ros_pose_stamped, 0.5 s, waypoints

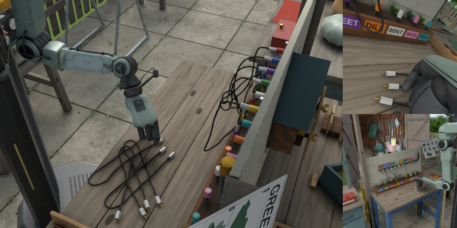R 365 -282 39, 13 -2 -99, 4 -100 2, 26, tips 22 25 128, 22 87 130, 8 53 89, -13 49 79. Base. Camera 163 -1175 980, 21 70 -68, 96 -29 0
pose: {position: {x: 0.3648, y: -0.2819, z: 0.0387}, orientation: {x: 0.998, y: 0.022, z: 0.066, w: 0.009}}
gripper: {position: 0.0260}
thumb: {thumb_x: 0.0223, thumb_y: 0.0250, thumb_z: 0.1284}
index: {index_x: 0.0221, index_y: 0.0875, index_z: 0.1303}
middle: {middle_x: 0.0080, middle_y: 0.0527, middle_z: 0.0891}
ring: {ring_x: -0.0133, ring_y: 0.0487, ring_z: 0.0794}
base: {forward: 0.0000, left: 0.0000, turn_left: 0.000}

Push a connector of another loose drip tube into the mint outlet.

pose: {position: {x: 0.3657, y: -0.2970, z: 0.0034}, orientation: {x: 0.997, y: 0.026, z: 0.070, w: 0.010}}
gripper: {position: 0.0153}
thumb: {thumb_x: 0.0224, thumb_y: 0.0313, thumb_z: 0.1285}
index: {index_x: 0.0230, index_y: 0.0774, index_z: 0.1303}
middle: {middle_x: 0.0080, middle_y: 0.0527, middle_z: 0.0892}
ring: {ring_x: -0.0133, ring_y: 0.0488, ring_z: 0.0787}
